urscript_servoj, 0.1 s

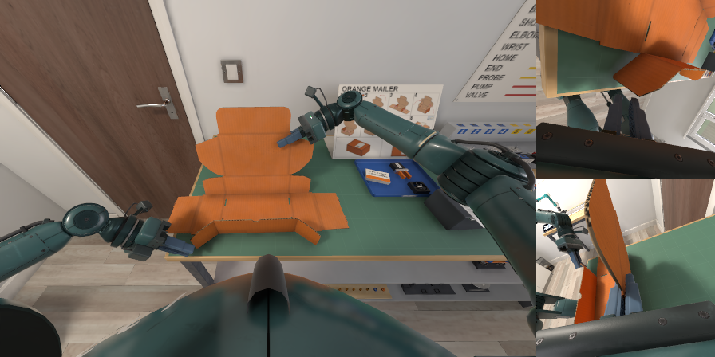R joints 77 28 -73 62 132 -70 -64, 568 -39 1050, -10 87 -49, 99 3 -16, 3. L joints -7 72 -15 124 103 -59 25, 304 210 899, 1 -70 -71, 2 -71 70, 12. Torso joints 423. Base. Head 0 45. Camera 109 1 1354, 71 0 -71, 0 -100 0
servoj([1.3360, 0.4957, -1.2785, 1.0818, 2.3073, -1.2293, -1.1104]) # right
rq_move(249) # right
servoj([-0.1261, 1.2489, -0.2624, 2.1667, 1.7890, -1.0216, 0.4314]) # left
rq_move(228) # left
set_torso([0.423])
set_base([0.000, 0.000, 0.0000])
set_head([0.0014, 0.7848])

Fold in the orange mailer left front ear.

servoj([1.3182, 0.4914, -1.2898, 1.0755, 2.2999, -1.2264, -1.1115]) # right
rq_move(255) # right
servoj([-0.0316, 1.1608, -0.3381, 2.1043, 1.7290, -1.0735, 0.4371]) # left
set_base([0.000, 0.000, 0.0003])
